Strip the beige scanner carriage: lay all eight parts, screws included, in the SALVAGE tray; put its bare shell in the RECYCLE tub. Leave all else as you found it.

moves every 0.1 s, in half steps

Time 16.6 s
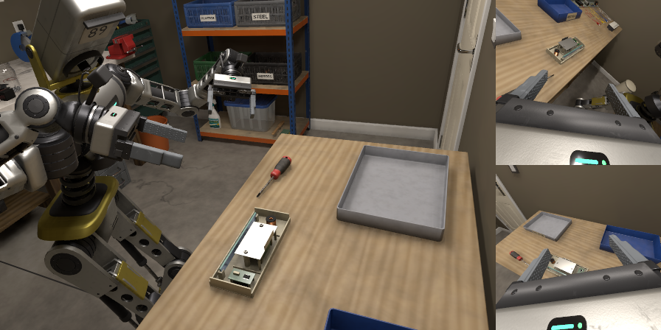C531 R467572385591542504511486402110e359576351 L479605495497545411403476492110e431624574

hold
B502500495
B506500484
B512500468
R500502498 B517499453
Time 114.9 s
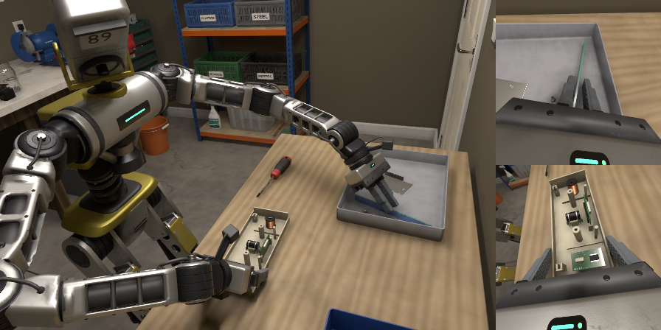C531 R483654396529564571592500462099e398603341 L576648433548573451428500431017e504605515

L483418491500506500500
L464420483500514500500
L435446471500524500500
L409480461500532502506
L396500456500538502500
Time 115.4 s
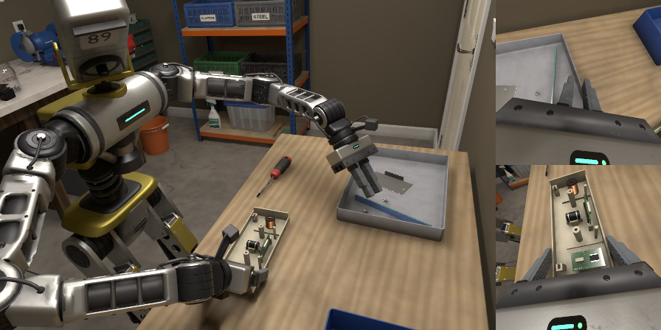C531 R483654396529564571592500462099e398603341 L559634426537573442416500446023e505599520

L396502456500540500500
L396504456498538500500e499502510
L396504456498538500500e500502502
L396502458500538500500
L394502457500540502500
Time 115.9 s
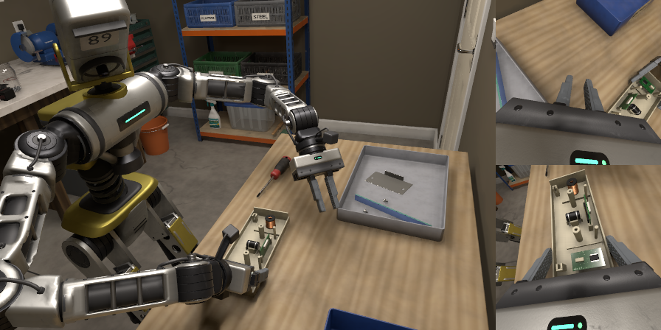C531 R483654396529564571592500462099e398604341 L531634415515572432402500479023e504600522

L394502459498540502500
L394502461498538500500
L396502460498538500500
L396502460500538500500
L394502461500538502500
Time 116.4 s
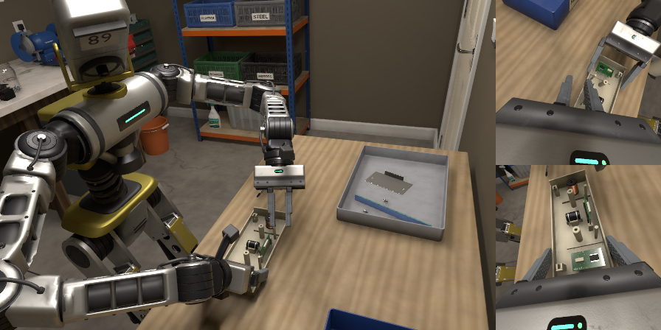C531 R483654396529564571592500462099e398604341 L502635404490571431401500515023e504603515

L396502460500538502500
L404512454498534500500
L414524449498528500500
L440534453500516500500
L471534460500506500500
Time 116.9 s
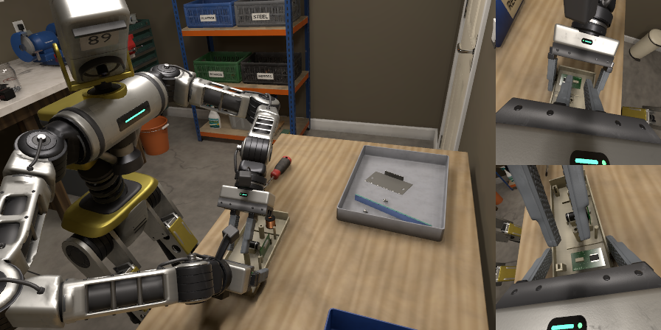C531 R483654396529564571592500462099e398604341 L480640392474571435407500538023e502607500

L492522477
hold
hold
hold
hold
L499518492
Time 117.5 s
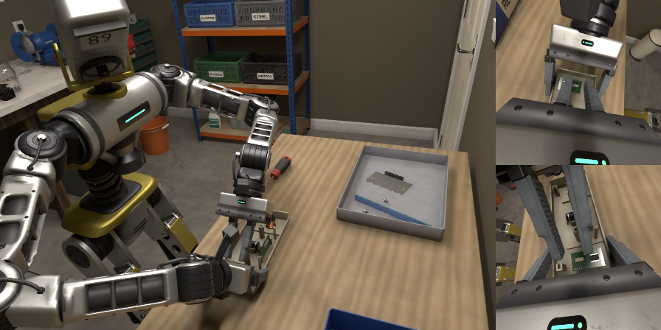C531 R483654396529564571592500462099e398604341 L480642390473571434407500538023e501608498

L499536488
L499540490
L502532496
L502520500
L502510500
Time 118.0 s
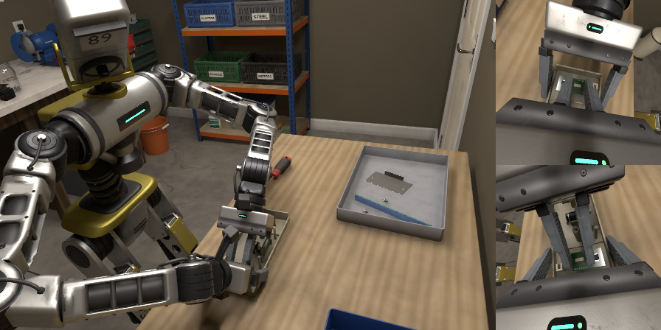C531 R483654396529564571592500462099e398604341 L480649389473571434408500538023e499612496

hold
hold
L500500498500500502477
hold
hold
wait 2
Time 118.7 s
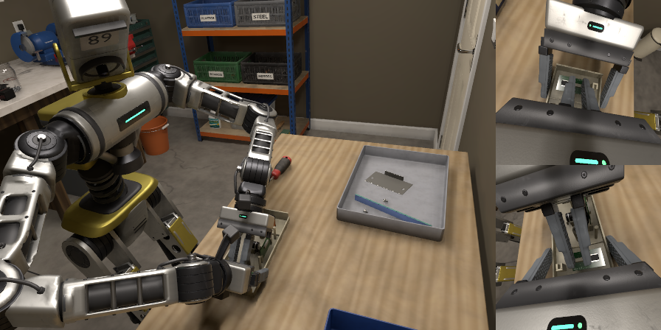C531 R483654396529564572592500462099e398604341 L480650389473571435408500538013e499612496

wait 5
L500494498
L500486498
L500476498
L502474502
L507478507
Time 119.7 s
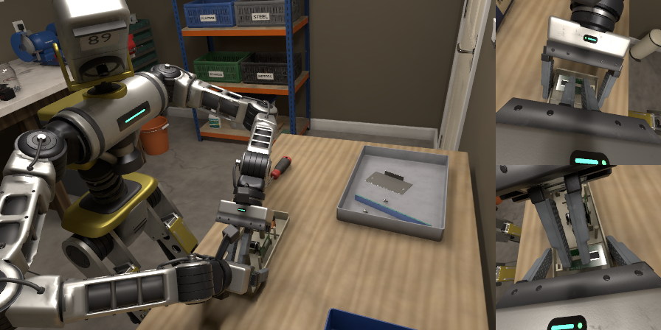C531 R483654396529564571592500462099e398604341 L479645389473570434408500538013e499610496

L507482511
L505490510
hold
hold
L502502498
L504498502
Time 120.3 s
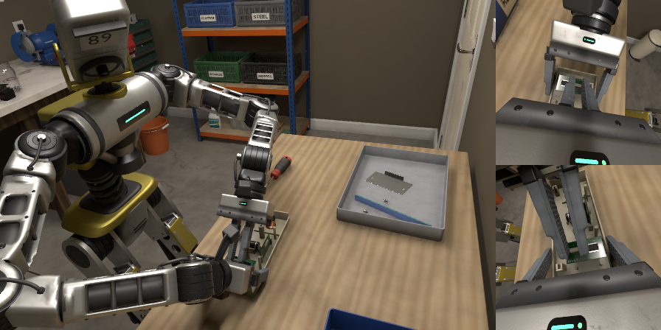C531 R483654396529564572592500462099e398604341 L480643390473570434408500538013e500609498

L512480519
L523462540500498500500
L550458552500490500500
L577464556500482500500
L598480548502474500500
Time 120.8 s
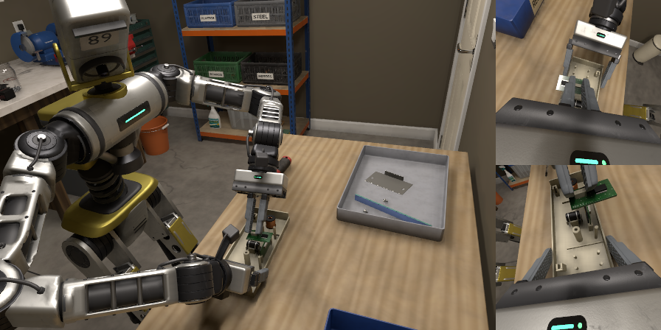C531 R483654396529564572592500462099e398604341 L493633402480570432404500529013e503605509

L610494539502466500500
L615502537500464500500
L615500537500464500500
L613502537500462500500
L613502537500462500500
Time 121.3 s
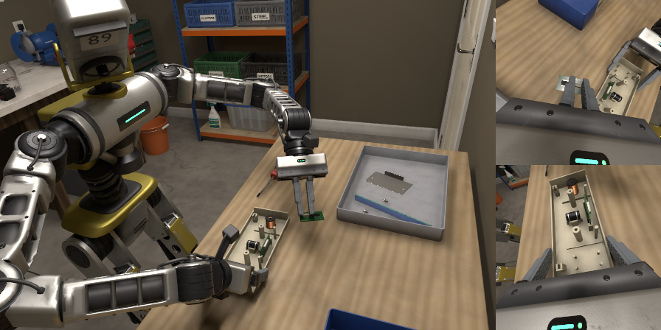C531 R483654396529564572592500462099e398604341 L523633413503571429400500495013e504602520

L616502539500464500500
L616502539500464500500e503482512
L616502541500462500500e503484508
L614500541500462500500
L614502541502464500500
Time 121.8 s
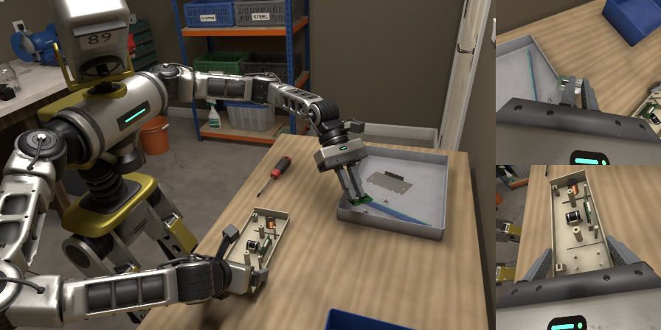C531 R483654396529564572592500462099e398604341 L554633424526571434407499462013e504600523

L614502539502464498500
L614500539500462498500
L612504541500464498500
L603520538500466500500
L591542533500470500500
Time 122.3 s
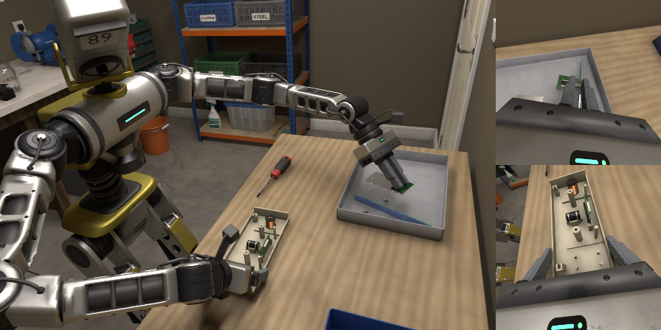C531 R483654396529564572592500462099e398604341 L583636435546571446424499435013e505598515

L558568519500482498500
L523584506502492498500
L504572498
L500548498500500500500
L500524498
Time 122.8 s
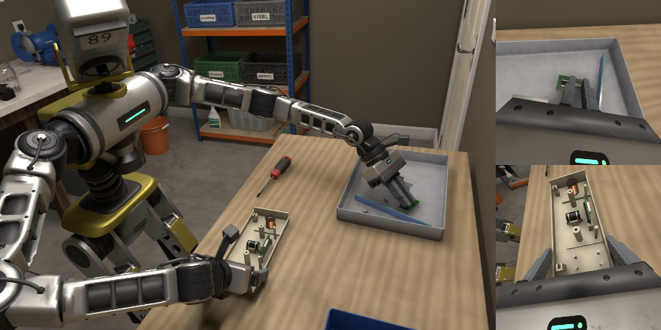C531 R483654396529564572592500462099e398604341 L588652437549571449428500430013e504604508

L500512498500500500511
hold
hold
L502502500
hold
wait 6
